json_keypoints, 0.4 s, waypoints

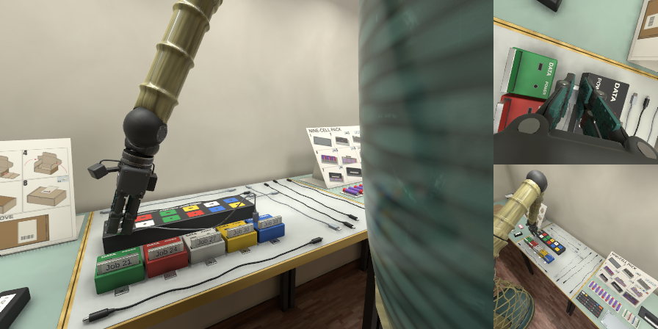R 704 -6 862, 24 24 -94, 92 -36 14, 15. Base. Camera 153 178 1096, 65 -74 -20, -75 -66 -2
{"arm": {"points": [674.8, -34.4, 975.1, 687.5, 0.7, 859.8, 719.7, -11.9, 864.8]}, "base": [0.0, 0.0, 0.000]}

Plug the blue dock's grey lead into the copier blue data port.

{"arm": {"points": [704.5, -67.1, 1021.1, 722.2, -33.5, 906.8, 740.7, -40.6, 909.4]}}
